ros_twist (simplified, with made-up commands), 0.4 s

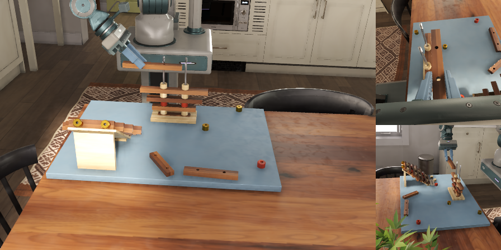R 454 0 977, 2 71 -71, 100 -3 0, 21. Camera 1604 165 1402, -88 -2 -48, -3 100 3

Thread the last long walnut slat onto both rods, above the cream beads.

twist: {linear: {x: -0.021, y: 0.065, z: 0.071}, angular: {x: 0.02, y: 0.00, z: 0.02}}
gripper: {position: 0.000}
